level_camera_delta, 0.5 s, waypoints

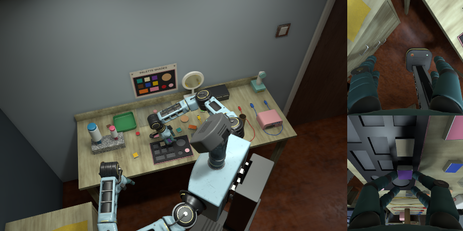R -88 1388 945, 38 92 9, -23 0 97, 28, tips 19 -22 131, 19 22 132, -19 20 131, -19 -20 131. L -309 1192 518, 0 100 0, 52 0 86, 112, tips 19 66 131, 19 -66 131, -19 -66 131, -19 66 131. Base. Camera 1440, -4 78 63, 100 5 0

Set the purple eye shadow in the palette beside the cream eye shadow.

R498512500500500500496t500502499i500498500m500500500r500500500 L500500500500500500500
